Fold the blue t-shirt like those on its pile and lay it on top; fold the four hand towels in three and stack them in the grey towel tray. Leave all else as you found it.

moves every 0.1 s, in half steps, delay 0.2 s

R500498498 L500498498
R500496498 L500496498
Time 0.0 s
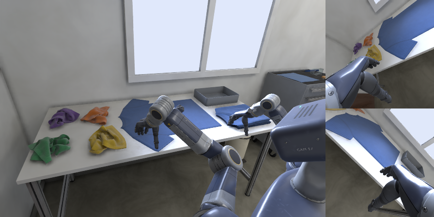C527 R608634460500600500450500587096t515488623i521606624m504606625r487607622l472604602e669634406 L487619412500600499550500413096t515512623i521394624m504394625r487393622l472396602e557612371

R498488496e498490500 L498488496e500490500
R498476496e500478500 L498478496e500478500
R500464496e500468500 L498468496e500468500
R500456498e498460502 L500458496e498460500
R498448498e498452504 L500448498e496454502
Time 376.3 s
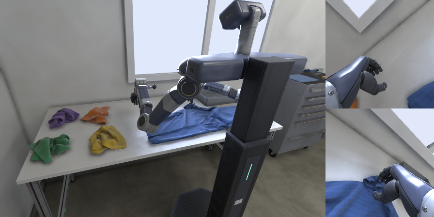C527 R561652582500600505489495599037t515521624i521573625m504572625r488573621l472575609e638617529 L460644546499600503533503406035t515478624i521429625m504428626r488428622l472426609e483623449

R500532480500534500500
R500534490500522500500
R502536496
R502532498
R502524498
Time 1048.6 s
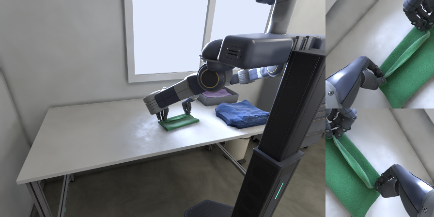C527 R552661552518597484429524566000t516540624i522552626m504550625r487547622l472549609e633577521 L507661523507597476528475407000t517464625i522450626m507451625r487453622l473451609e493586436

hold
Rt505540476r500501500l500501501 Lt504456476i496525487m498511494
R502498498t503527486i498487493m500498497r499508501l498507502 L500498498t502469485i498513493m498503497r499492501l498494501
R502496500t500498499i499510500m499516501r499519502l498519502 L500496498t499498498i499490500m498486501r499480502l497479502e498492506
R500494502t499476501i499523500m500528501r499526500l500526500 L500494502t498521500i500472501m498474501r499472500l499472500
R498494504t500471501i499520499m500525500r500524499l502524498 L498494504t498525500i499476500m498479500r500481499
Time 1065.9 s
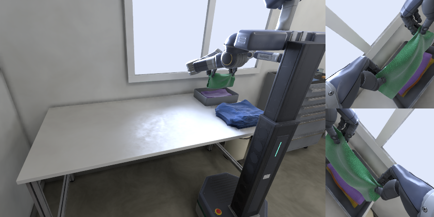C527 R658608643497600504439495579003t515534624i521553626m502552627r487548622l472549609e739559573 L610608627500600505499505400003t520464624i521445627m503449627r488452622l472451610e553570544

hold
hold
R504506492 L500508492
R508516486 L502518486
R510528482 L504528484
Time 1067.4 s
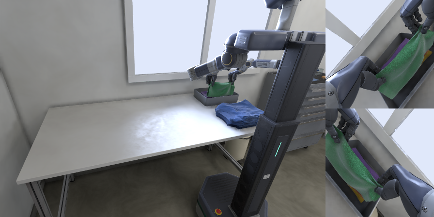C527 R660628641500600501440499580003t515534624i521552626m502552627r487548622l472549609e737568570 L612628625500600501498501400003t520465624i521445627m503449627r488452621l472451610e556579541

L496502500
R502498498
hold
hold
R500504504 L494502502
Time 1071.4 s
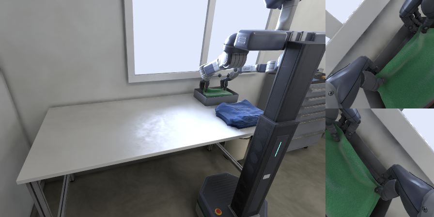C527 R654650662503600496440505580003t515534624i521552626m502551627r488548622l472549609e709575581 L606650646500600496498496400003t520465624i521445627m503449627r488452621l472451610e577577551

Rt507545476 L496498496t501457476
Rt505537483i498479490m502489493r499504501l499504501 Lt500465483i498524489m502510493r499496501l499496500
Rt502513495i499499498m501505497r499515501l497513501 Lt497489495i499504497m501493498r499488501l498489501
Rt501490500i500516500m502517498r499526502l499523500 Lt495511500i500486499m501484499r500479500l500478500
Rt501484501i500519499m502518499r500517499l501518500 Lt494517500i500484498m500483498
Rt500482501i500517498m502517499r501508498l502510499 Lt494518501i500485498m500484498r501491499
Rt500487500i500509499m501507500r501504498l502506499 Lt498510500i500492499m500491499r500493500l501493499
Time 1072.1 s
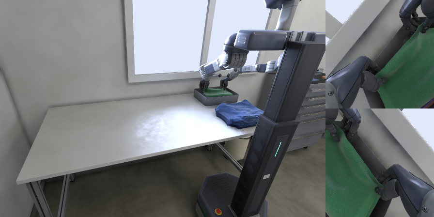C527 R654650662503600496440505580017t515531624i521563626m503563625r486567624l470567610e709575581 L606650646500600495498495400018t518469624i521436626m504436626r487436622l471434610e577577551

Rt500492499i500502500 Lt500502500i500499500m500498500
Rt500499499i500498500r500503500 Lt501498500
R498496496t500503500 L498496496
R498494498t500504501 L496496498
R498494500t500503501 L496496500
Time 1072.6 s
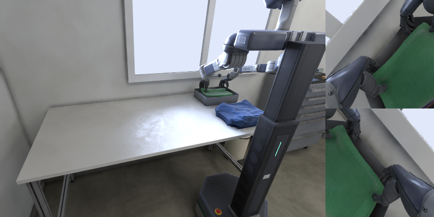C527 R654650662503600496440505580043t515516624i521574625m504574625r487574621l473576609e709575581 L605650646500600495499495400039t515480624i521426625m504426625r487427622l472424609e577577551

R498496500t500502500 L498496500
R498496500 L498496500
R500494500 L498496500
R500494500 L498494498
R498496500 L498494498
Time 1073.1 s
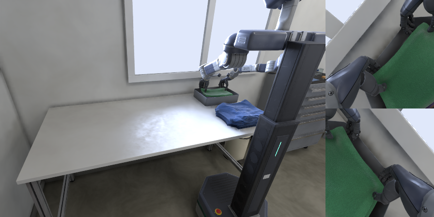C527 R654650663503600496440505580039t515520624i521573625m504574625r487574621l473576609e708575581 L605650647500600495498495400038t515480624i521427625m504426625r487427622l472424609e578577552

R498496500 L498494500
R498494500 L498496500
L498496498
hold
hold
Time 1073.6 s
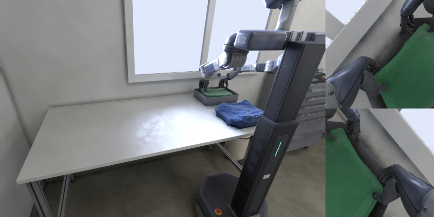C527 R654649664503600496440505580039t515520624i521573625m504574625r487574621l473576609e707574582 L604649648500600495499495400038t515480624i521427625m504426625r487427622l472424609e578576552

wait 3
R498498496 L498498494
hold
R498496494 L498498494
hold
hold
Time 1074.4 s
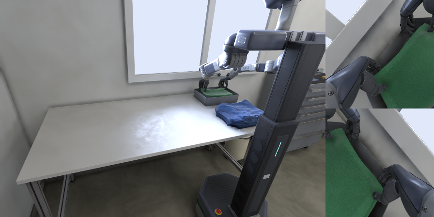C527 R653649664503600496440505580039t515520624i521573625m504574625r487574621l473576609e707574582 L604649648500600495498495400038t515480624i521427625m504426625r487427622l472424609e578576552

R498492498 L496492500
R496486500 L496486506
R496480500 L496478506
R498472500 L498472502
R500466500 L498466498
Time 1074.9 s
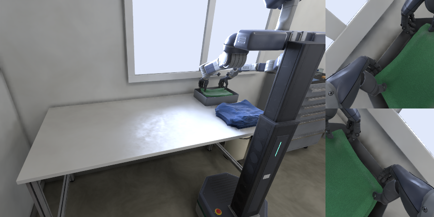C527 R653647664503600496440505580039t515520624i521573625m504574625r487574621l473576609e708573582 L604647649500600495499495400038t515480624i521427625m504427625r487427622l472424609e579575553

R500462498 L498462496500500500500
R498460498 L498462496
R498462496 L500462494
R500464494 L500464492
R502464492e510480506 L500464492
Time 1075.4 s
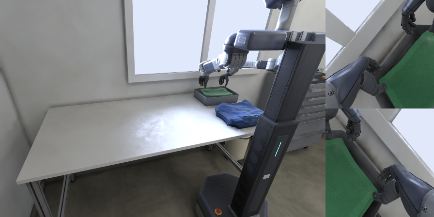C527 R653638665503600496440505580038t515520624i521573625m504574625r487574621l473576609e711569583 L604638650500600495499495400038t515480624i521427625m504427625r487427622l472424609e575572553

R502464488 L502464488
R504464486 L502466484
R504466486 L504466482
R504466484 L504466482e484486500
R504466482 L506466480
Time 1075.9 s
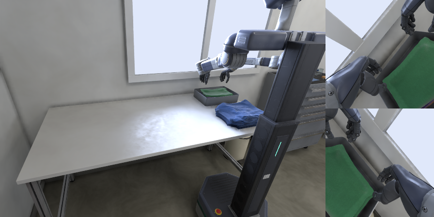C527 R654629663503600496440505580038t515520624i521573625m504574625r487574621l473576609e716565583 L604629648500600495499495400038t515480624i521427625m504427625r487427622l472424609e569571552

R506466480 L506466478
R506470480 L506470476
R506472480 L506472478
R504476482 L504478482
R504482486 L504484486
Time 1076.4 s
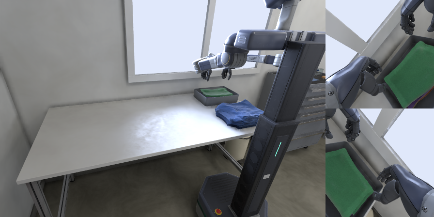C527 R655620659503600497440505580038t515520624i521573625m504574625r487574621l473576609e723561581 L606620643500600495499495400038t515480624i521427625m504427625r487427622l472424609e564569551

L502492490
hold
hold
R498498496
hold
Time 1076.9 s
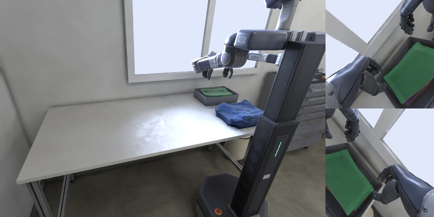C527 R656618657503600496440505580038t515520624i521573625m504574625r487574621l473576609e724561581 L607618641500600495499495400038t515480624i521427625m504427625r487427622l472424609e563569550

hold
hold
L500498498
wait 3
R504496484t500491500i500509500m500509500r500509500l500507500e508494498 L498496484t500509500i500491500m500491500r500491500l500492500
R510494470t500483500i500518500m500517500r500516500l500514500e522492492 L499494468t500517500i500483500m500483500r500485500l501487500
R515490456t500476500i500524500m500522500r500521500l500519497 L499494450t500524500i500477500m500477500r500480501l501482498
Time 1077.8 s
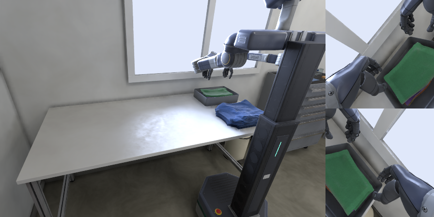C527 R656618656503600496440505580043t515518624i521575625m504576626r487576621l472578609e725560580 L607617640500600495499495400042t515482624i521424625m504424625r487424622l472422609e562569550

R519488446t500476499i500521500m500524500r500524500l500517494 L499490438t500524499i500477499m500476500r500476500l500483494e466512477
R521488436 L499488432r500483499l500488495e464510475
R523490434i500507499l500508496 L501490428r500490499l500493497e466512473
R523490434 L501490426r500497499l500497499
R523488432 L499490426l499498499
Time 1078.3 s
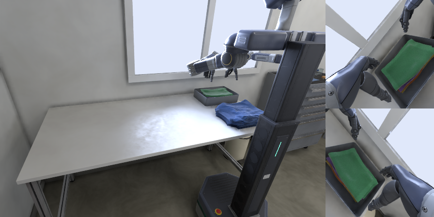C527 R662615641503600497440504580096t515488623i521605625m504606626r487606622l473600605e738559573 L607615624500600496499496400096t515511623i521395624m504394625r487394622l473398603e552573543

R523488432e539496463 L499490426
R523488434e537492463 L501490426
R523490438e533498463 L501490430
R519492442e529500466 L499490438
R515492454e522496474 L499494450
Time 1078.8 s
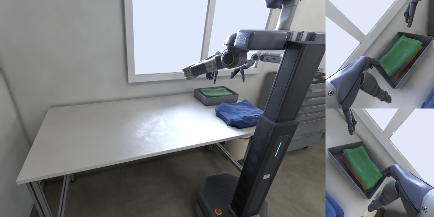C527 R669612623503600497440504580096t515488623i521604625m504607626r487607622l472604602e749559562 L608612604500600496499496400096t515512623i521395624m504394625r487393621l472396602e545577534

R511494466 L499496462
R506496482 L500496480
R500498494
hold
hold
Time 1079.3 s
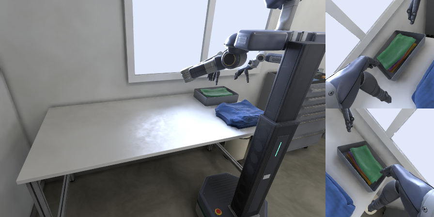C527 R671611616503600496440505580096t515488623i521604625m504607626r487607622l472604602e753559557 L608611596500600495499495400096t515512623i521395624m504394625r487393621l472396602e543579530

hold
R500498496
hold
hold
hold
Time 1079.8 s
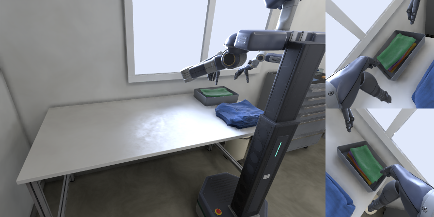C527 R671611616503600496440505580096t515488623i521604625m504607626r487607622l472604602e753558557 L608611596500600495499495400096t515512623i521395624m504394625r487393621l472396602e543579530

hold
B498500500
B492501500
B482502500
B471503500
B461504500
B452506500
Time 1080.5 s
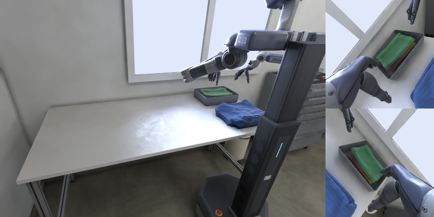C527 R672612612503600496440505580096t515488623i521604625m504607626r487607622l472604602e755558549 L608612592500600495499495400096t515512623i521395624m504394625r487393621l472396602e544579523

B445507500
B440507500
B437507500
B435507500
B435507500
